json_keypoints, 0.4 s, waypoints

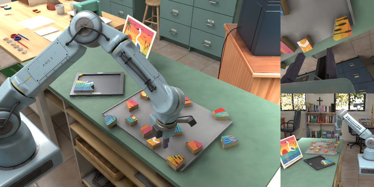R 418 -409 82, 0 1 -100, -33 -95 -1, 56. Base. Camera -91 -781 754, 58 56 -59, 69 -73 -1
{"arm": {"points": [417.5, -410.3, 201.8, 430.4, -373.1, 82.3, 405.8, -444.6, 81.3]}, "base": [0.0, 0.0, 0.000]}

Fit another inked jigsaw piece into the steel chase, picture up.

{"arm": {"points": [404.8, -477.7, 189.3, 427.4, -448.0, 69.2, 381.5, -508.1, 69.5]}, "base": [0.1, 0.1, 0.000]}
